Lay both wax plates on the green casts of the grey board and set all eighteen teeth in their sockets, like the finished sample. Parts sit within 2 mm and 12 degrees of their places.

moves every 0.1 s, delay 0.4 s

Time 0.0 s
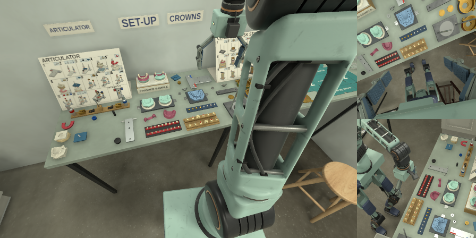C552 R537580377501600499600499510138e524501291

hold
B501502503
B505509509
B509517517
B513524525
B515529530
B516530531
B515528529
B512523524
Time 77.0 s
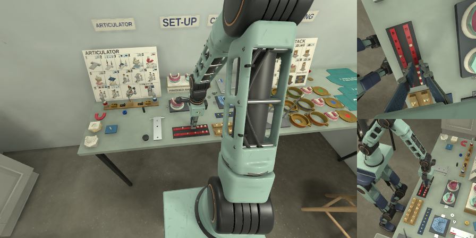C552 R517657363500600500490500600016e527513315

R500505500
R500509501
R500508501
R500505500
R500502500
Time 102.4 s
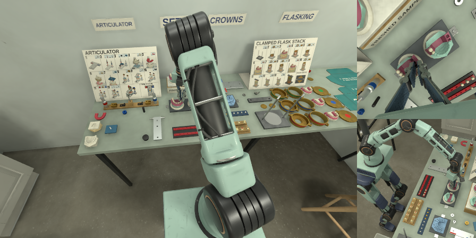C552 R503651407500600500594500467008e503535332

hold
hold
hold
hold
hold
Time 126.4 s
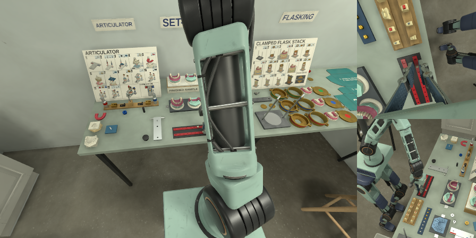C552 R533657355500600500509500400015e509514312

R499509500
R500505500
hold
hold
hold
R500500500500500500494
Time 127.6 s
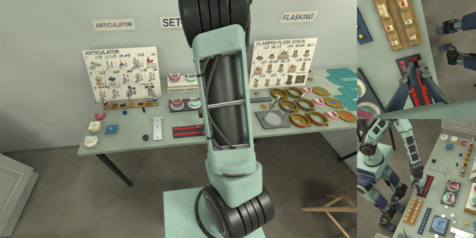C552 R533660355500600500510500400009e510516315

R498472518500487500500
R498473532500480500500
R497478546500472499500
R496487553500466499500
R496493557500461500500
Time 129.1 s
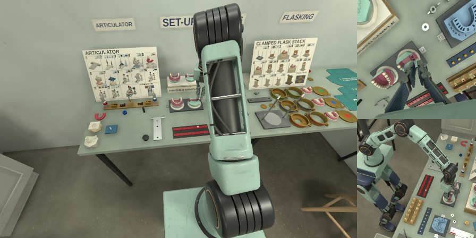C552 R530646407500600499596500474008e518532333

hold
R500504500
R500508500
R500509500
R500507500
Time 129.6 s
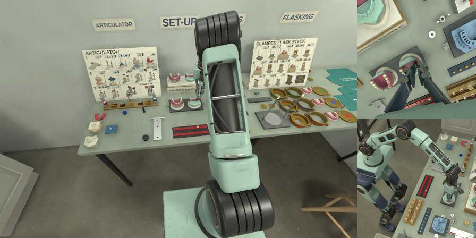C552 R530647412500600500599500486008e518535335

R500504500
R500503500
hold
R500501500
hold
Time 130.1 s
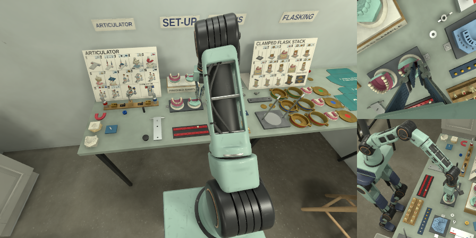C552 R530651412500600500599500486008e518536336

hold
R500500500500500500508
hold
hold
hold
R500496500
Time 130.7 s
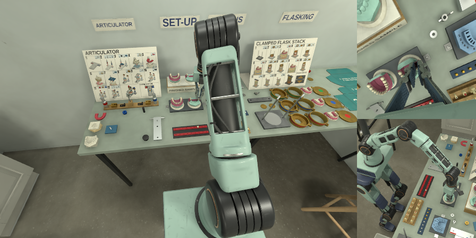C552 R530651412500600500599500486009e518537336

R500488500
R499485492500505500500
R498488477500512500500
R498493463500519500500e488474477
R498496454500526500500e486473473
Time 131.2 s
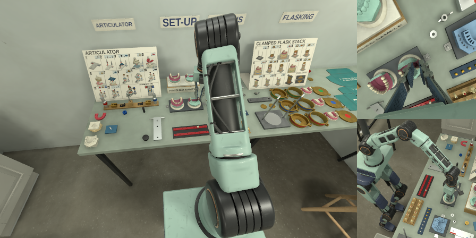C552 R530650411500600500599500486017e518536336

R497500450499534501500e487474471
R497502448499541501500
R498505450499543500500
R497509450499543500500
R498514457499538500500
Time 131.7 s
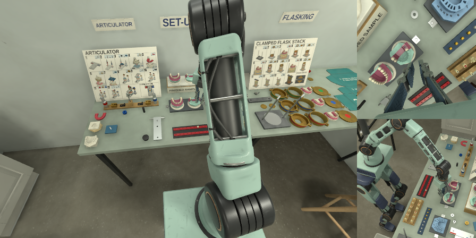C552 R529645394500600501588500453017e514525326

R499519466499532500500
R499520479499524500500
R499518490499516501500
R500512497499509500500
hold
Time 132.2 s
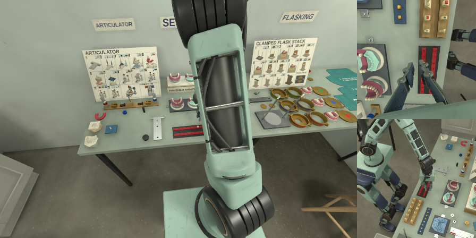C552 R527650368500600501531501405017e507515313

hold
hold
R500500500
R500503500
R500507500
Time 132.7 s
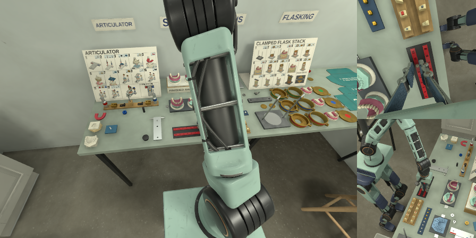C552 R527657364500600500510500400017e505517314

R500509500
R499507500
R500504500
hold
R500500500
hold
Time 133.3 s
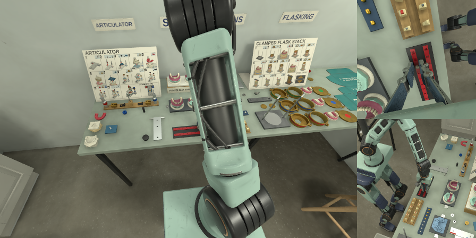C552 R527659364500600500510500401017e505518316

hold
R500500500500500500493
hold
hold
hold
R500496500
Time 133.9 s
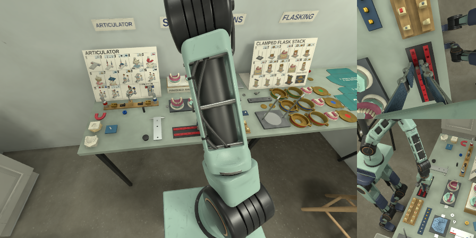C552 R527660364500600500510500401016e505519317

R500488500500498500500
R501480505500492500500
R501473514500485500500
R501473528500477500500
R502478540500469500500
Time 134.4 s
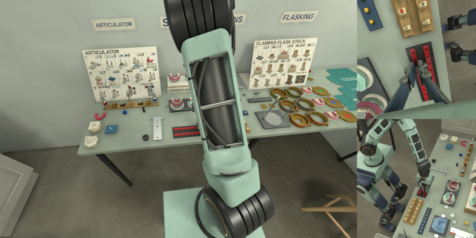C552 R527659364500600500510500401010e505518316

R502486549500462500500
R502493551500457500500
R503497552500455500500
R503499552501456500500
R502501548501460500500e511526527
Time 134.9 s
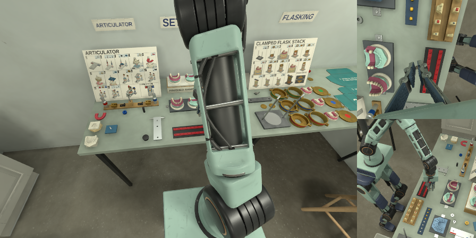C552 R527647376500600500544500410010e508516315

R501502542501466500500
R501504532501474500500
R501506521501482500500
R500504511501489500500
R499502504501495500500
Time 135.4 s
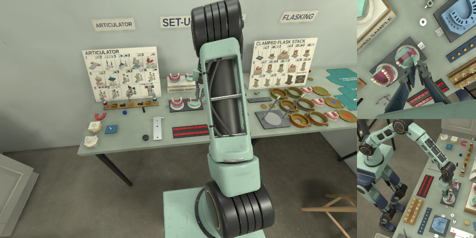C552 R529645403500600499595500470010e516529330

hold
R501500499501500500500
hold
R500500500
R500502501
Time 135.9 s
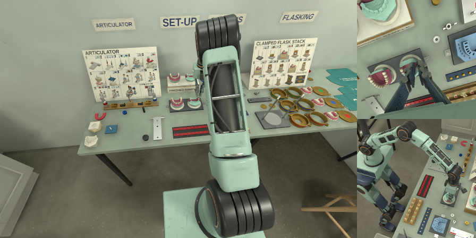C552 R529647414500600499600500501010e519537337

R500506501
R500508500
R500507500
R500506500
R500505500
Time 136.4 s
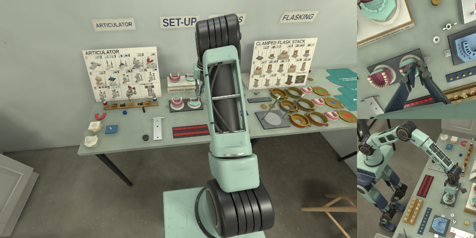C552 R530648414500600500600500501010e519537336

hold
hold
R500500500500500500506
hold
hold
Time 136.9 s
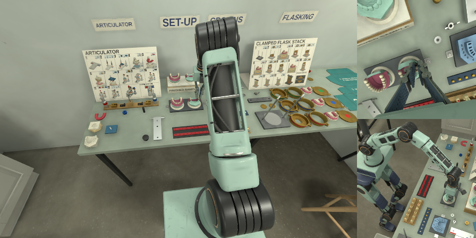C552 R530651414500600500600500501010e519538337

hold
R500499500
R500492500
R500482500500500500540
R499468499500499500540
R495458496500498500540
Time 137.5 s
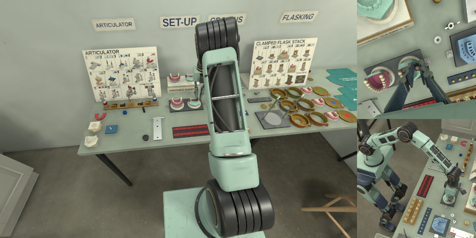C552 R530651414500600500600500501016e519538337

R485455489500498500540
R474462481500497500540
R466478475499496500540
R465493474499496500540
R473500481499497500540
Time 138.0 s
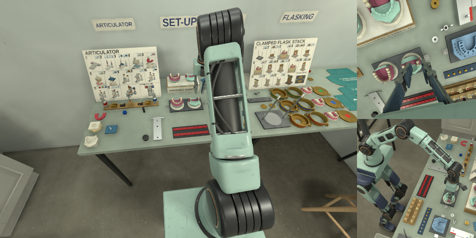C552 R529641413500600500600500502027e519532333

R483500488500498500540
R492501494500499500534
hold
hold
hold
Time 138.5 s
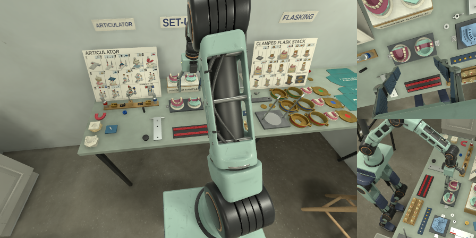C552 R513628402500600500600500509104e513521322

hold
hold
hold
hold
hold
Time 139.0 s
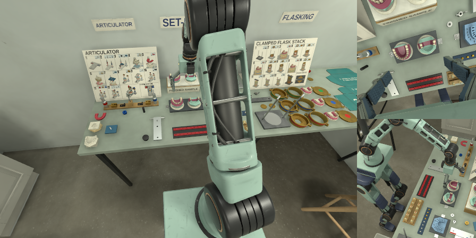C552 R511628400500600500600500510138e512520320

hold
hold
hold
hold
hold
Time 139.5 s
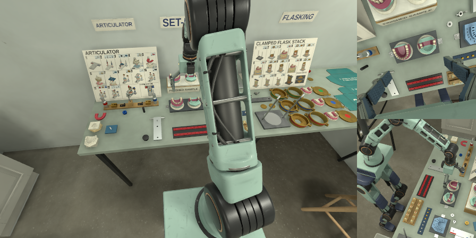C552 R511628400500600500600500510138e512520320

hold
hold
hold
hold
hold
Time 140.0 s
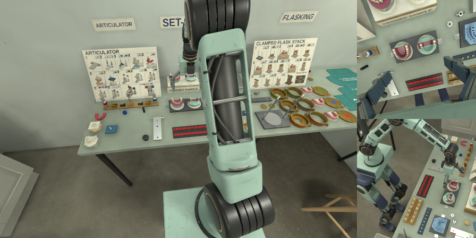C552 R511628400500600500600500510138e512520320

done
